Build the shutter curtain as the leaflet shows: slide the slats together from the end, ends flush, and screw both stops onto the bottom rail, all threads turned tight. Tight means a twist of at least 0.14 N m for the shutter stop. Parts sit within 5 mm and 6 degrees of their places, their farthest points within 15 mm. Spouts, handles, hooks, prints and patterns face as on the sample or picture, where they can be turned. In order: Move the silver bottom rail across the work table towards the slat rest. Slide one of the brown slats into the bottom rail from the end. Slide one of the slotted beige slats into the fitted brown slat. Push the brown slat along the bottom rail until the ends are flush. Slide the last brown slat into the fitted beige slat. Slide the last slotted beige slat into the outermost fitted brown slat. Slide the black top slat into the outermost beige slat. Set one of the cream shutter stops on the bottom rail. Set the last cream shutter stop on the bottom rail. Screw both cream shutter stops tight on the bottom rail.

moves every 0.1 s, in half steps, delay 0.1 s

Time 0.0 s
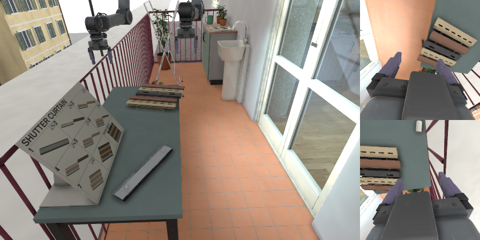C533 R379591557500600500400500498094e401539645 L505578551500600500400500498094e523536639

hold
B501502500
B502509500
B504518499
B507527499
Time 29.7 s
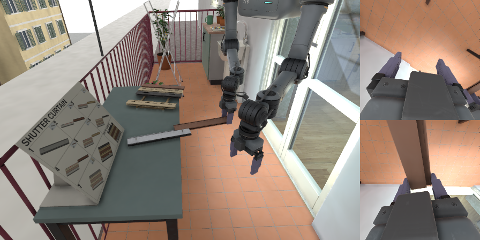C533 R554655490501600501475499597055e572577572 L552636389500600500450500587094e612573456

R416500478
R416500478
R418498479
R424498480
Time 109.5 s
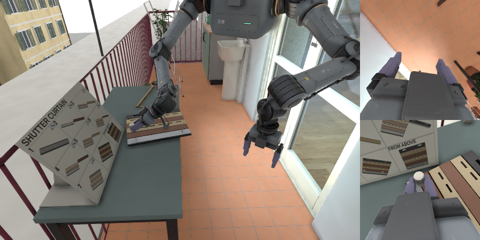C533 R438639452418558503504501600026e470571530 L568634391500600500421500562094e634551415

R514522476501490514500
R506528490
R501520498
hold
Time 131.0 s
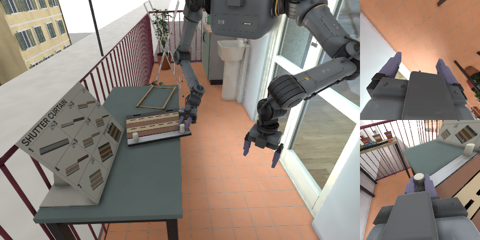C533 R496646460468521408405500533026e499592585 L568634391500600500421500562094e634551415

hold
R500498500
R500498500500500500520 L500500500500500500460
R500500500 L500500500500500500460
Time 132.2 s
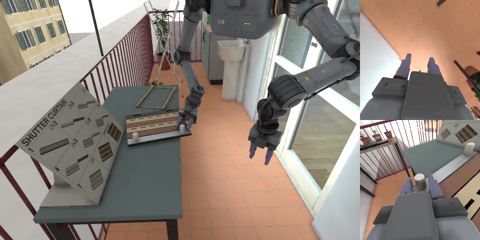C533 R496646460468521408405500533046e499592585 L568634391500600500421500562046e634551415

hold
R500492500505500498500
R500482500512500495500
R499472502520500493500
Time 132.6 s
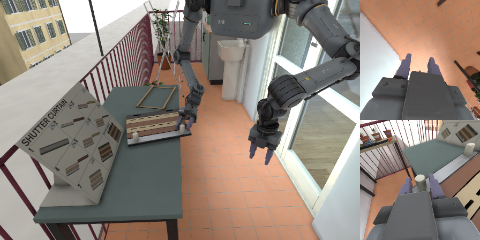C533 R496644460469525408405500532046e497592586 L568634391500600500421500562046e634551415

R498460503528500491500 L498500503
R495456502534498489500e457480511 L489500512500502500500e493494496
R488460498534494489500e449478501 L475500525500504500500e484488491
R469476490534488489500 L454500541500506500500e469482485
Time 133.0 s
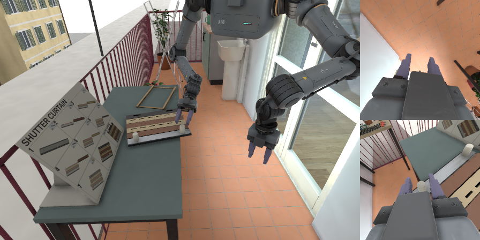C533 R495636460473548417405500531046e488588589 L565634394500600500422500563046e633550414

R451494484533484491500 L439502560500506500500e452480483
R441502483532482493500 L426500571500508500500e438480484
R439506482532482493500 L423500576500508500500e427480487
R438506484533480494500 L424502579500508500500e419474489
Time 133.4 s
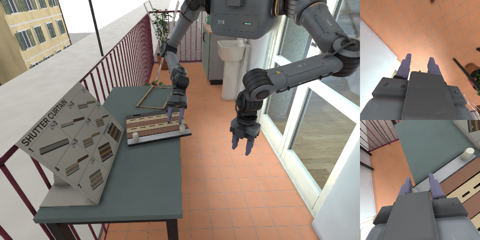C533 R484635456486568428402500518046e474582583 L550635409500600500426500567046e619546411

R437506485535480494500 L423502576500508500500e413470492
R437504485535482494500 L423500576502510501500e406472500
R440504485534482496500 L423500576502510501500e406478509
R442504486533480498500 L423502576500508500500e405484518
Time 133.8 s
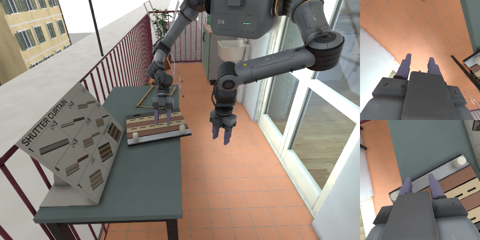C533 R470636453497585447400499504046e466578567 L533635426500600500431500572046e599540411

R441504487535480499500 L422502578500508500500e408500529
R439502486535480499500 L422500578500508500500e412510538
R440500485534480501500 L423500576500508500500e416510544
R439500486535480503500 L423502576500510500500e417508550
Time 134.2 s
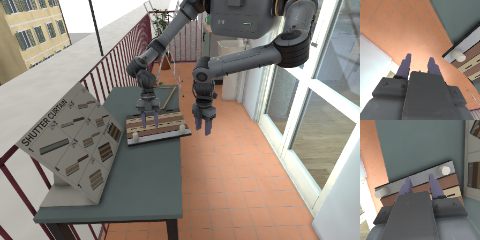C533 R456636450504595470401500489046e461569544 L516635443500600500435500576046e579541419

R438500488534482505500 L425502577500510500500e418508557
R442502488531484506500 L429502573500508500500e426506559
R450504491528484507500 L436504565502506501500e435504558
R468514496522488506500 L458514543502504501500
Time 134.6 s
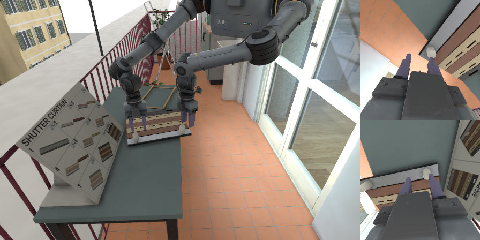C533 R443637447502600493403501475046e462555521 L500636459500600500440500580046e562542431

R483520502513494505500 L480522519
R495516504507498504500 L496518507500502500500
R499506502
hold
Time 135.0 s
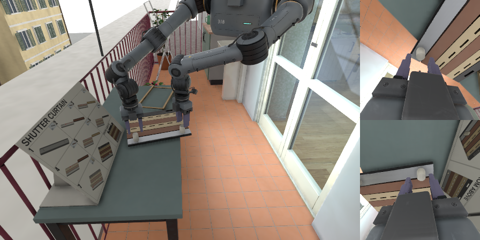C533 R441639447500600500404500472046e465551514 L497639462500600500441500581046e559544435

hold
hold
hold
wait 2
R500500500500474500489
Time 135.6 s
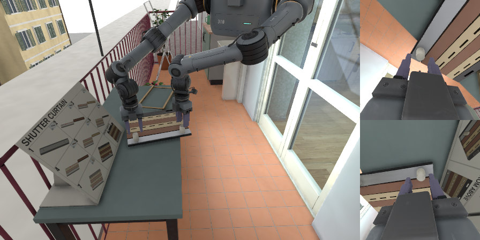C533 R441639447500600500404500472046e465552514 L497639461500600500441500581046e560544435

R500500500500444500500
R500500500500420500500
R500500500500404500500
R500500500500398500500
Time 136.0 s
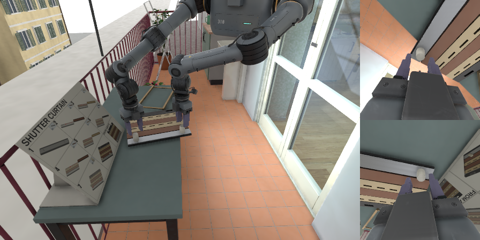C533 R442639447500600500434500425038e464550514 L497639461500600500441500581046e560544435

R500500500500398500500
R499500502502398501500
R498498499500396500500
R498500499500396500500
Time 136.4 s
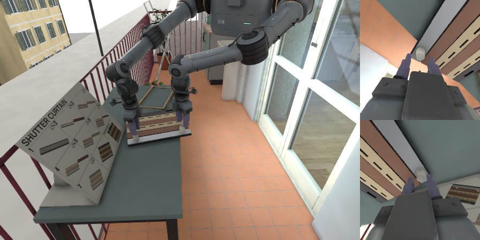C533 R441639447500600500507500400035e464547512 L497639461500600500441500581046e560544435

R500500500500398500500
R500500500500396500500
R500500500500396500500
R500498500500398500500
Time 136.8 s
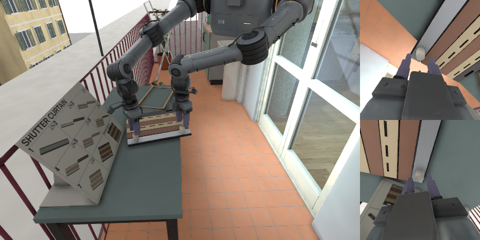C533 R441639447500600500576500435035e463544511 L497639461500600500441500581046e560544435

R500500500500398500500
R500500500500396500500
R500500500500398500500 L500502500
R500500500500414500500 L500508500500496500500
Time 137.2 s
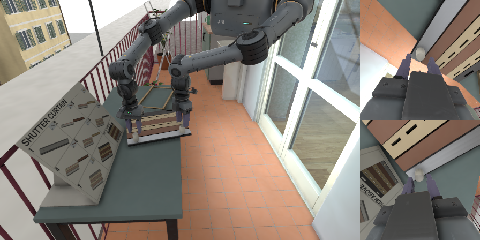C533 R441639447500600500600500507035e462542511 L497639461500600500441500581046e560544435

R500502500500434500500 L500514500500494500500
R500514500500464500500 L498524499500490500500
R498526499500488500500 L498530499500488500500
R499532502 L500526500500490500500
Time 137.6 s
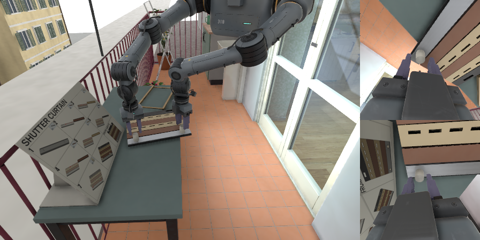C533 R441642447500600500593500538035e464542509 L497644461500600500436500577046e559547437

R499532502 L498518499500492500500
R497520501 L498510499
hold
hold
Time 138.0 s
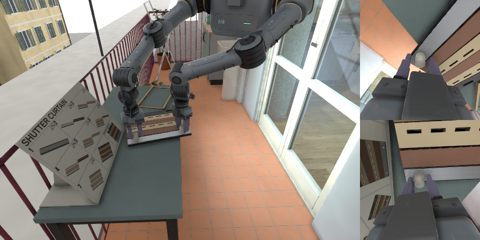C533 R441647447500600500593500538035e467544507 L497647461500600500433500574046e559548438

hold
R500500500500500500483 L500500500500500500472
hold
hold
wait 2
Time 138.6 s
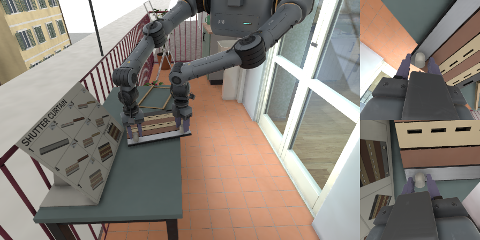C533 R441647447500600500593500538026e467544507 L497647461500600500433500574033e559548438

hold
R500500500500506500500 L502500501500504500500
R500500500500526500492 L502500501500526500500
R500500500500552500500 L500500500500552500500
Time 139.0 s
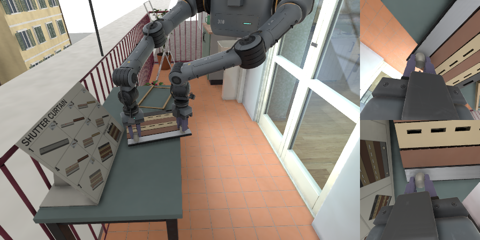C533 R441647447500600500594500534025e467544507 L497647461500600500436500577025e559548438

R498500499500578500500 L500500500500578500500e489474496
R498500499500596500500 L500500500499594502500
R500500500500602500500 L502500501500602500500
R500500500499602502500 L502500501500604500500
